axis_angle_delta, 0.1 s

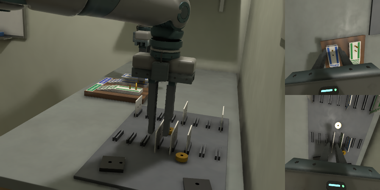R 560 -512 55, 0 0 -100, 81 -58 0, 22. L 688 -53 59, 0 0 -100, -57 -82 0, 50. Base. Camera 292 -1109 338, 33 89 -30, 94 -33 6

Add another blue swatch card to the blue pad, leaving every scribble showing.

right position: 0.0 0.0 -0.5; rotation: 0.12 -0.98 0.17 0.1
left position: 0.0 0.0 -1.5; gripper: 4.4
base: 0.0 0.0 0.0
